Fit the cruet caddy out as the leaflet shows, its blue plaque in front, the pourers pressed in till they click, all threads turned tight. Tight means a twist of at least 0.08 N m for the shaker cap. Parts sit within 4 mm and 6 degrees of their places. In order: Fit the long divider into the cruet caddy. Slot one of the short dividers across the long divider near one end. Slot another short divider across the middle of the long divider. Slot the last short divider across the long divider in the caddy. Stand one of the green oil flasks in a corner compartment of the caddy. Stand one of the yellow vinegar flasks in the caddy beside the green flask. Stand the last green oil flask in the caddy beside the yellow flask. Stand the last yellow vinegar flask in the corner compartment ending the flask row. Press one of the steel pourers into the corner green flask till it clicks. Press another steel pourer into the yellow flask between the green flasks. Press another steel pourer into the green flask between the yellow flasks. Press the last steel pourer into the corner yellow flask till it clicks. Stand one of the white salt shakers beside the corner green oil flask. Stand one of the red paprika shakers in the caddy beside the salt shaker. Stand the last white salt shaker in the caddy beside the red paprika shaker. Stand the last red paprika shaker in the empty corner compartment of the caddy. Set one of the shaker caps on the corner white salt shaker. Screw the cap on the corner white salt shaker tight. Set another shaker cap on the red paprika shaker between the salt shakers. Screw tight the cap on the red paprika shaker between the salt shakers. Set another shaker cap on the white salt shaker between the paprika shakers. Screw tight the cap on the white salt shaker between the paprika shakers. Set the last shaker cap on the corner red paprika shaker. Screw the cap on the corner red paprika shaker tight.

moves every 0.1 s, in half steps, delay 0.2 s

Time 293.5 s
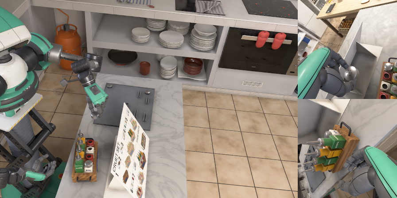C541 R410772446531508595561574474030t515524625i521570625m504569625r488570622l472572609e298725406 L459723473499600500426500568015t515474624i515430625m507456563r490458556l478459551e445716564

L483610475
L488614483500504500500e485548511
L491616487e484546517
L494616492498504500500e483546519
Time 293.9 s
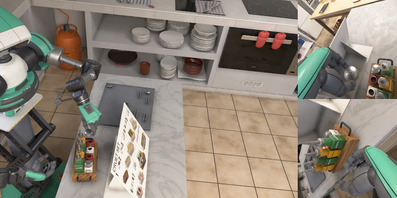C541 R410772446531508595561574474030t515524625i521570625m504569625r488570622l472572609e298725406 L454743464498600499428499569015t515474624i515430625m507456563r490458556l478459551e442726561

L497608497
L498592500
L500560500
L500530500
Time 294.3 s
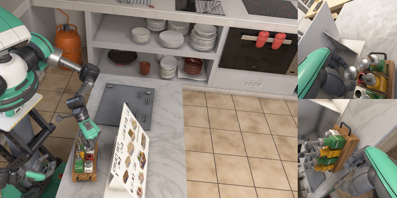C541 R410772446531508595561574474030t515524625i521570625m504569625r488570622l472572609e298725406 L452766462498600499430499571015t515474624i515430625m507456563r490458556l478459551e439735564

hold
hold
hold
L500500502
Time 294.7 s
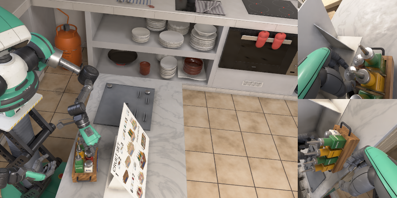C541 R410772446531508595561574474030t515524625i521570625m504569625r488570622l472572609e298725406 L453774462498600499430500571015t515474624i515430625m507456563r490458556l478459551e437739565

L498504501
L498506500
L498508500
L500506500
L500508502
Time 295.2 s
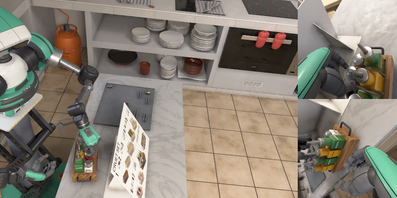C541 R410772446531508595561574474030t515524625i521570625m504569625r488570622l472572609e298725406 L452775462498600499430500571015t515474624i515430625m507456563r490458556l478459551e437739566

L500508502
L500510500t500487497i503515497m500499499r500499499l500499499
L500508500
L498508500
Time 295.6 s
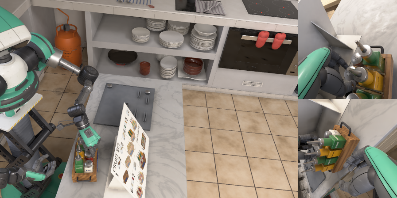C541 R410772446531508595561574474030t515524625i521570625m504569625r488570622l472572609e298725406 L452777463499600499430500571015t515474624i515430625m507456563r490458556l478459551e437740566

L498506500
L500508500
L500500500
hold
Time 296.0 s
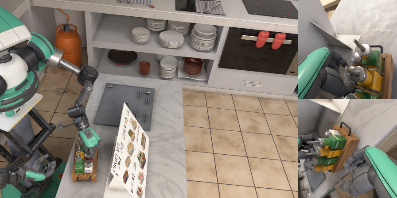C541 R410772446531508595561574474030t515524625i521570625m504569625r488570622l472572609e298725406 L452778463499600499430500571016t514474624i516431625m507455563r490457555l478458550e437740566

hold
L500500500t503486496i501513496
hold
hold
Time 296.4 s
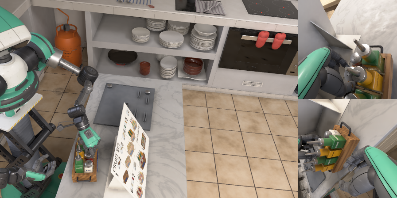C541 R410772446531508595561574474030t515524625i521570625m504569625r488570622l472572609e298725406 L452778463499600499430500571016t514474624i516431625m507455563r490457555l478458550e437740566

Lt501491498i501509498
L500498500t499498500i500502500
L500496500t499501500i501500500
L500492500t499501500i500499500
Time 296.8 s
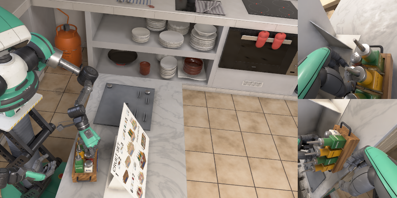C541 R410772446531508595561574474030t515524625i521570625m504569625r488570622l472572609e298725406 L452778463499600499430500571016t515474624i515430625m507455563r490457555l478458550e437740566

L501482496502500499500t500502500i501498500
L502472490503498497500t501497500i500502500m500502512r500502511l501503509
L504478493503490497500t501490498i500509498m500502510r500502509l501503508
L503490497500482498500t502484496i501515496m500500504r500501504l501501504
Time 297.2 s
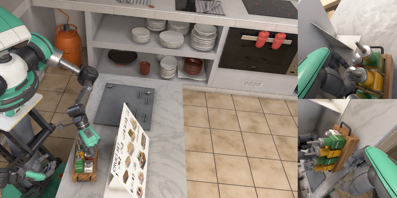C541 R410772446531508595561574474030t515524625i521570625m504569625r488570622l472572609e298725406 L452775462499600500430500571020t514477624i516428625m507455563r490458556l478458551e437740565

L500500500500486500500t500501500i499500500m500499503r500500503l500500503
Lt500503501i499497501l500500502
L500500500500498500500t500499501i500501501m500500501r500500501l501500500
Lt500502501i500500501m499500501r500500501l500500501
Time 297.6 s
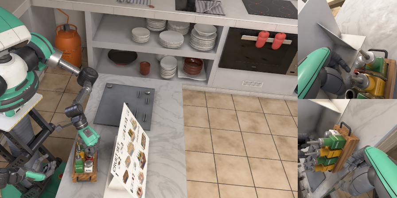C541 R410772446531508595561574474030t515524625i521570625m504569625r488570622l472572609e298725406 L453773461500600500424500565006t516468623i516436624m507456572r490460564l479461558e437739562

Lt500498500i500502500r500501500l501500500
Lt499504501i499498501r500500501l500500501
L500510502m500500501
L500520502500508500500
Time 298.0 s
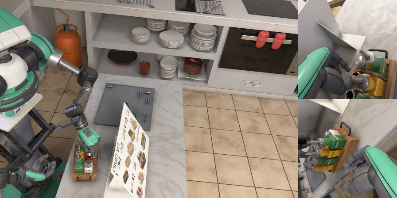C541 R410772446531508595561574474030t515524625i521570625m504569625r488570622l472572609e298725406 L453773461500600500423500564008t515469624i516436625m506456574r490460566l479461559e437739562

L500520502502546500500t500501500
L500512502502590500500
L503510503500610500500e517470541
L505508503498610501500e517464523
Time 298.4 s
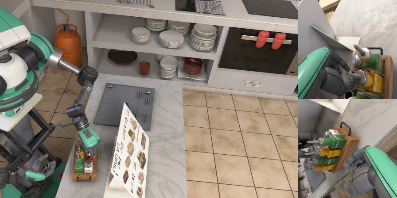C541 R409772446531508595562574474030t515524625i521570625m504569625r488570622l472572609e298725406 L452775461500600501437499578012t515472624i515434626m506457574r490460566l479461560e437739564

L506508501498606501500
L506508501498606501500
L506502499498590501500t495501500i500498500
L505488497498552501500t494500500
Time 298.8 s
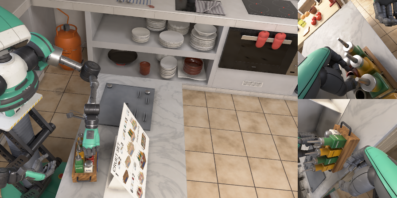C541 R410772446531508595562574474030t515524625i521570625m504569625r488570622l472572609e298725406 L452776462501600501506499600012t520473624i515434626m506457574r490460566l479461560e440733568

L503482497498498501500t494499500
L500488500500442500500t496499500e499508531
L498494501500404500500t501500500e485538536
L498496501499386498500e479548520
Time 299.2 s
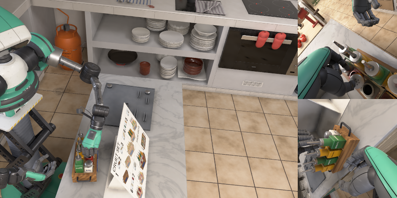C541 R410772445531508595561574474030t515524625i521570625m504569625r488570622l472572609e298725406 L453774461500600500529500596014t513474625i515433626m506456575r490460566l479461560e440732563

L500496498499382498500t502499500i500502500
L503498497499380498500t501498500
L501502496499392498500
L500512498500432498500
